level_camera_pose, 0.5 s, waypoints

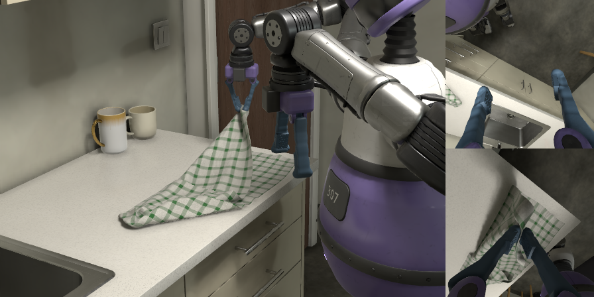R 40 612 1972, 0 100 0, 98 0 -20, 2. L 101 435 1116, 0 100 0, 23 0 -97, 100. Camera 763, -1 35 94, 100 2 0
R510653743500600500598500480002 L525609529500600500523500403100

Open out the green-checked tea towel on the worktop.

R492650754500600500581500441005
